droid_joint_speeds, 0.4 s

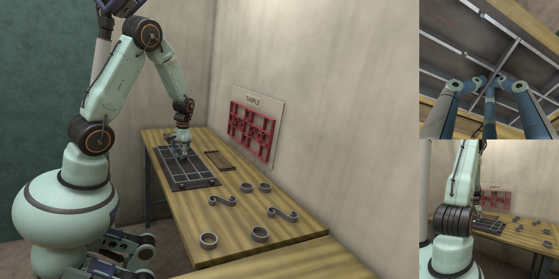R joints -37 12 125 -13 34 -55, 291 226 23, 0 0 -100, -21 98 0, 3, tips 0 -13 145, 7 5 144, -5 5 144. Torso joints 105. Base. Camera 209 -833 507, 18 92 -34, 98 -17 8

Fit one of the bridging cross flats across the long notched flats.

[-0.02, -0.06, -0.02, 0.02, 0.08, 0.02, 0.74, 0.000, -0.006, -0.001, 0.019, 0.013, 0.003, -0.024, 0.009, 0.003, 0.000, 0.000, 0.000, 0.000]
